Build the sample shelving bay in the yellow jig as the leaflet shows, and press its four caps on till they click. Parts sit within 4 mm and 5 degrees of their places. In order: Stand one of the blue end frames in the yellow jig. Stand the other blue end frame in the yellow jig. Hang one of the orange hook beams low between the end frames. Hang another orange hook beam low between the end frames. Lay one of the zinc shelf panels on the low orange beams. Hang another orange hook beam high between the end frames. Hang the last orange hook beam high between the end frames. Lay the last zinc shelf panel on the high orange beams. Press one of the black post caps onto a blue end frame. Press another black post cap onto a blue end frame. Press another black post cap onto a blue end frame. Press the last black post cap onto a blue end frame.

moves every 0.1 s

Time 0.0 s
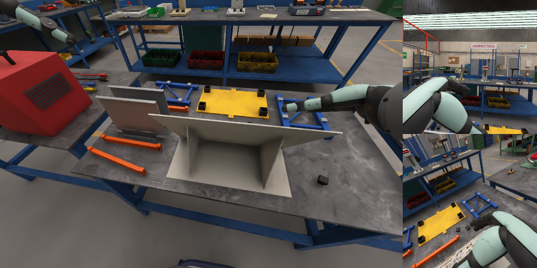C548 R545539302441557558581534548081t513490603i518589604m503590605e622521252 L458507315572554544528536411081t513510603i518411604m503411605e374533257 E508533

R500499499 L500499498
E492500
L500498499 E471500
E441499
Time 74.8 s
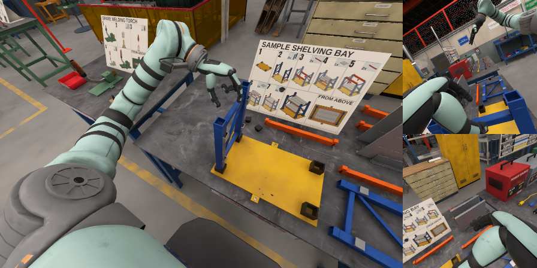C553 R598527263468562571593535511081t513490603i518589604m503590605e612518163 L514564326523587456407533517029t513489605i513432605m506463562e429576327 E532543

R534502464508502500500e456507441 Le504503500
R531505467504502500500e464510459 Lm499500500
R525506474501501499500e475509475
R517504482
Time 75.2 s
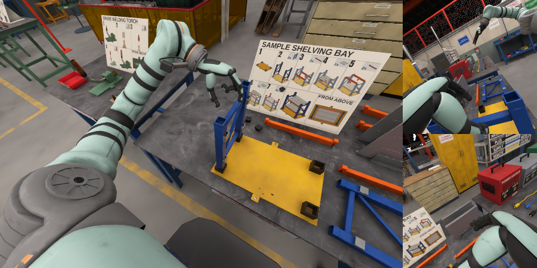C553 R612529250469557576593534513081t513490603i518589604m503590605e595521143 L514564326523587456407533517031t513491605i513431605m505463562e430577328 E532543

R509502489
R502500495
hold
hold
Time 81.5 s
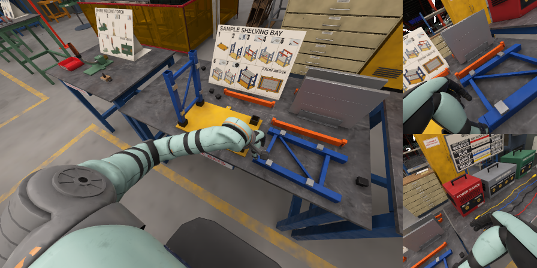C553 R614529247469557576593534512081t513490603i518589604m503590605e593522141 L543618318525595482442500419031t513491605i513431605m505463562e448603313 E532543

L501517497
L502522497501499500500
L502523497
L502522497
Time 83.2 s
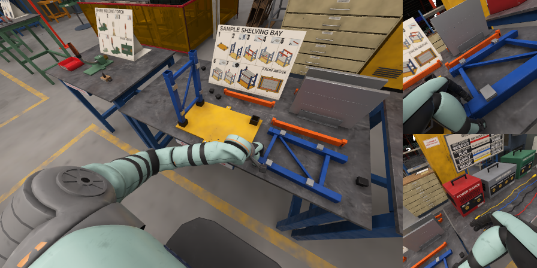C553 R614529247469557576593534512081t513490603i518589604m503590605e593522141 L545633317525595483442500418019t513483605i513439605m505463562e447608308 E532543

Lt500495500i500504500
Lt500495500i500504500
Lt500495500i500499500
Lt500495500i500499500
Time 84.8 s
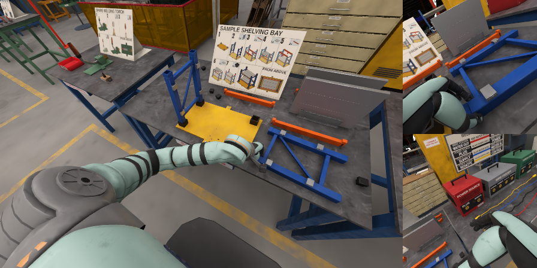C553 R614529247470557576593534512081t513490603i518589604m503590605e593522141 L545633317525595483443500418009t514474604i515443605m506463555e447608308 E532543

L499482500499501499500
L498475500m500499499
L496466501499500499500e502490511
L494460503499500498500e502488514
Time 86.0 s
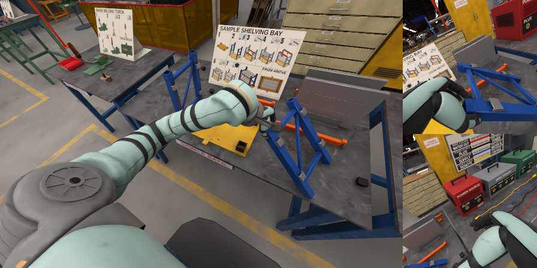C553 R614530247470557576593534512081t513490603i518589604m503590605e593522141 L545588316530593479442500418009t511474604i515443605m506462553e458589324 E532543

L524470482499500498500
L526473480499500498500t508474489i502528488
L528477479499500498500
L530481478499500498500e537487494
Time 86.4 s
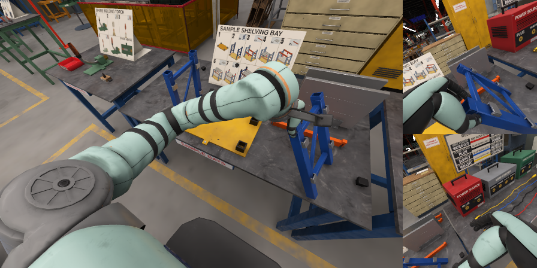C553 R614530247470557576593534512081t513490603i518589604m503590605e593522141 L557577308532592478442500418009t511474604i514443605m506462553e474579327 E532543

L531484478499500497500
L531486477499500497500t508473488
L530489478499500498500
L529491478499500498500
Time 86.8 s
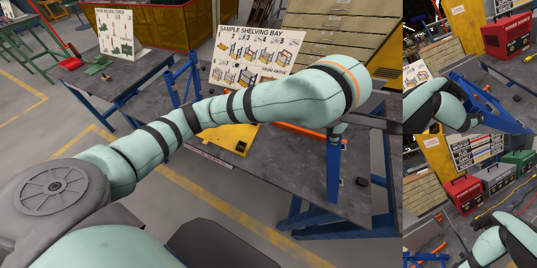C553 R614530247470557576593534512081t513490603i518589604m503590605e593522141 L569572299533591476442500418010t516475604i513444605m506462553e489573322 E532543

L526494481499500497500
L521497485t500472488i504525489
L514498490e510492496
L508498493e505490501
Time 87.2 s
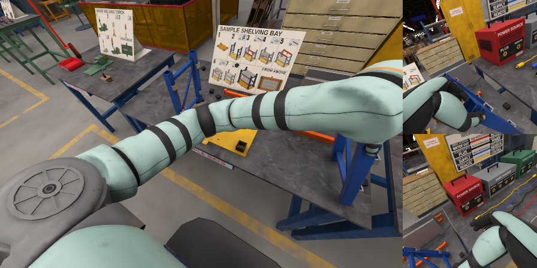C552 R614530247470557576593534512081t513490603i518589604m503590605e593522141 L581571291535590476442500418010t519476604i513445605m506462553e498569318 E532543

Le501495501
hold
hold
Lt499472488
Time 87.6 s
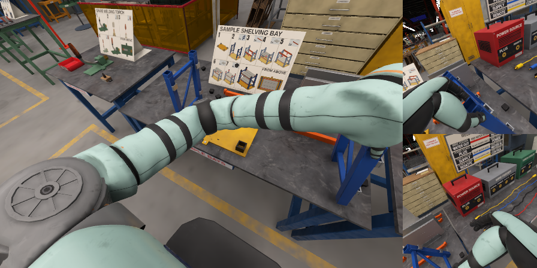C552 R614530247470557576593534512081t513490603i518589604m503590605e593522141 L582571290536590476442501418010t518476604i513445605m506462553e498568318 E532543

L499498500
L501498499e501497501
L503498497e502493502
L506498495t498472488i504525489e504491500
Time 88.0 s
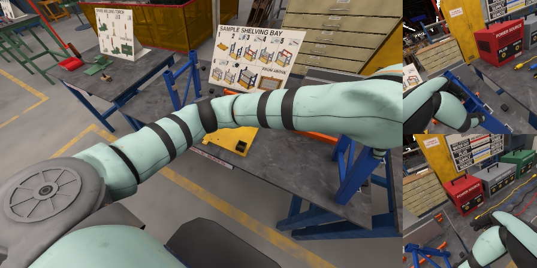C553 R614530247470557576593534512081t513490603i518589604m503590605e593522141 L583571289536590475442501418010t517476604i513445605m506462553e499566318 E532543

L508499493e506490498
L509499493e507490497
L510498493e507490497
L510498493e507490497
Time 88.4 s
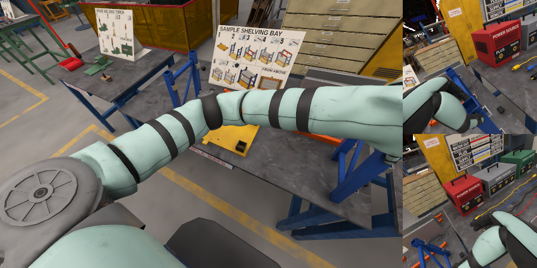C552 R614530247470557576593534512081t513490603i518589604m503590605e593522141 L588571286535590476442500418010t514476604i513445605m506462553e502562317 E532543

L509498493e508490496
L509497493e508493494
L509498492e509497492
L509498491e509498491
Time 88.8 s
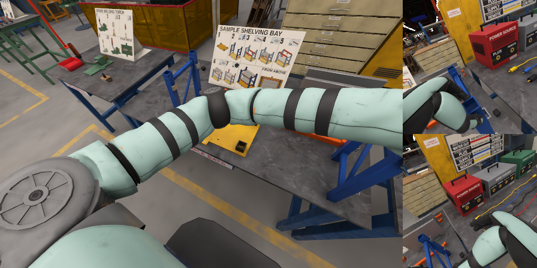C553 R614530247470557576593534512081t513490603i518589604m503590605e592522141 L592571283535590476442500418010t513476604i513445605m506462553e505558314 E532543

L509498491e509498491
L509498492
L507498492
L504498494
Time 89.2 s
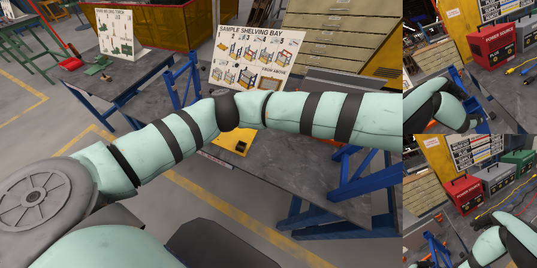C553 R614530247470557576593534512081t513490603i518589604m503590605e592522141 L597571280535590476443500418010t513476604i513445605m506462553e509557310 E532543

L502498495
L500498497
hold
L498498499
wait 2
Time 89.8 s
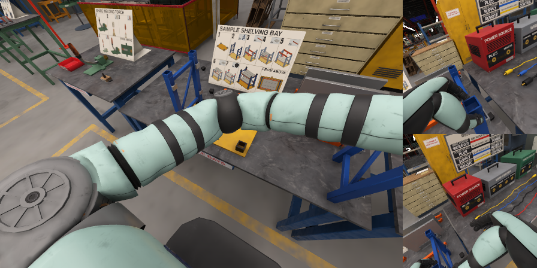C553 R614530247469557576593534512081t513490603i518589604m503590605e592522141 L598571279536590475442500418010t513476604i513445605m506462553e510557309 E532543

L494498501
L491498503
L490498504
L491498503
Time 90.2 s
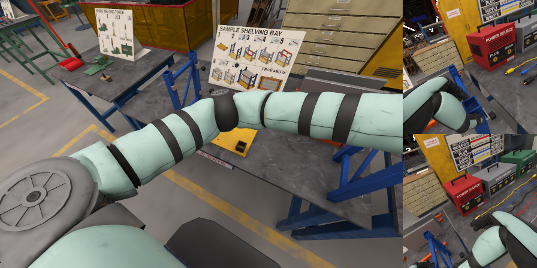C553 R614530247469557576593534512081t513490603i518589604m503590605e592522141 L596571280536590476442501418010t513476604i512444605m506462553e508558311 E532543

hold
hold
L498498499
hold
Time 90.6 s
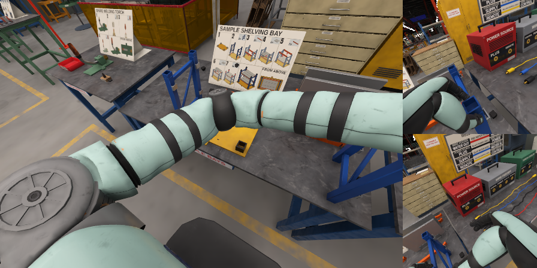C553 R614530247469557576593534512081t513490603i518589604m503590605e592522141 L595571281536590475442500418010t513476604i512444605m506462553e507558312 E532543

L498499499t502478492i504520493
Lt500492498i501507498
Lt500501500i499500500
Li499499500
Lt500502500i500499500
Lt500502500i500499500
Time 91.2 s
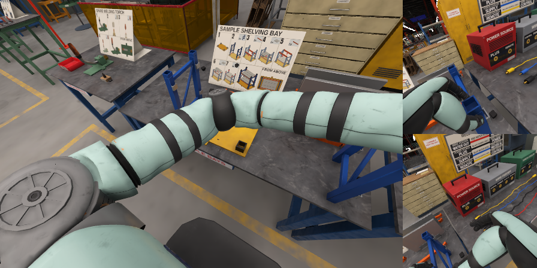C553 R614530247469557576593534512081t513490603i518589604m503590605e592522141 L595571280536590475442500418013t513477604i512441605m506462553e507558312 E532543

Lt500507500i500495500m500500501
Lt500512500i500488500m500501504
Lt500511500i501485500m500500505
Li501487499m500500505
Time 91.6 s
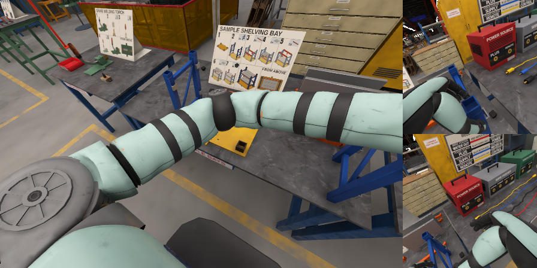C553 R614530247470557576593534512081t513490603i518589604m503590605e593522141 L595571281536590475442500418028t513487604i513431605m506463556e507558312 E532543

Li501494500
Lt500501500i500502500m499500503
L498497500i499506500m499500504
L497491500m499500504e499488504
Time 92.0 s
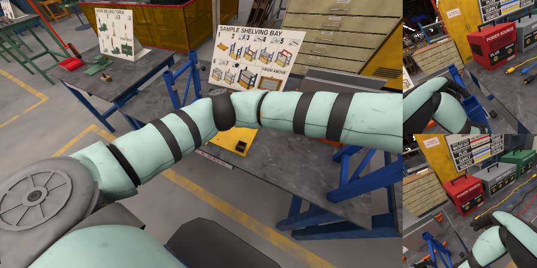C553 R614530247469557576593534512081t513490603i518589604m503590605e592522141 L595571281536590475442500418032t513490604i513428605m505463561e507558312 E532543

L496483501i500503500m500500504e498477507
L494474503m500501501e498476506
L493469503m501501499e498478504
L494474502e498481503
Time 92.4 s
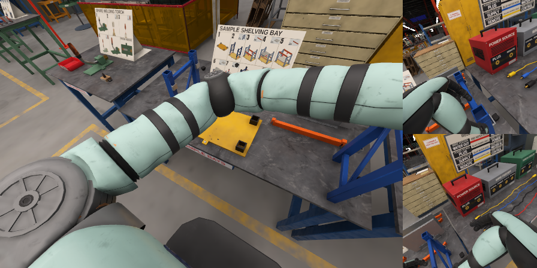C553 R614530247469557576593534512081t513490603i518589604m503590605e592522141 L593561282536590475442501418030t513490604i513431605m505464564e506548315 E532543

L495482501m500500499e498485502
L497490501e499492501
Le500498500
hold
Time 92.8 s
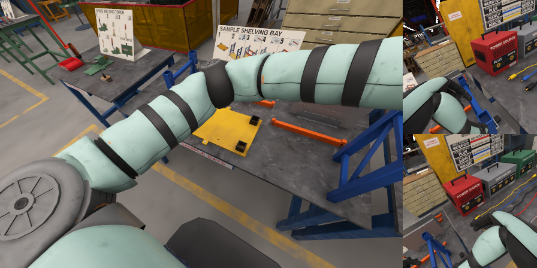C553 R614530247469557576593534512081t513490603i518589604m503590605e592522141 L592557282536590475442500418030t513490604i513431605m505464562e506543316 E532543

hold
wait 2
L497498500
hold
hold
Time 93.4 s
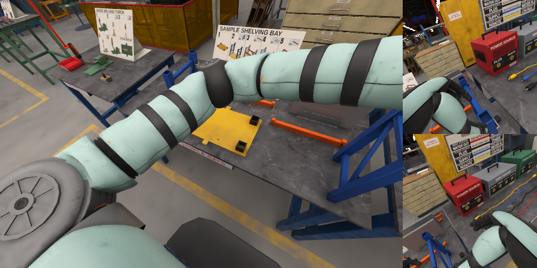C553 R614530247470557576593534512081t513490603i518589604m503590605e592522141 L592557282536590475442500418030t513490604i513431605m505464562e506543316 E532543

hold
Lt504498500i500497500m500500501
Lt525485499i501486499m500500512
Lt542465488i504469493m498476538
Lt540448474i506460484m498432536
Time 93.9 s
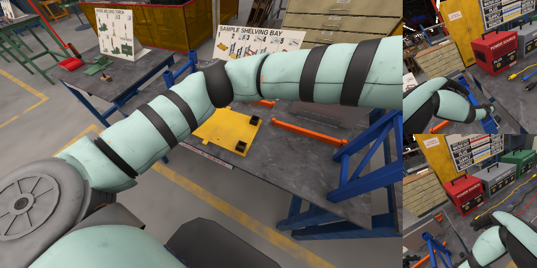C553 R614530247470557576593534512081t513490603i518589604m503590605e592522141 L592557282536590475442500418025t547469600i515408602m504454591e506543316 E532543

Lt516442463i508465479m499415511
Lt490452467m501435488
Lt488474480
Lt495491493i501499499m500492494
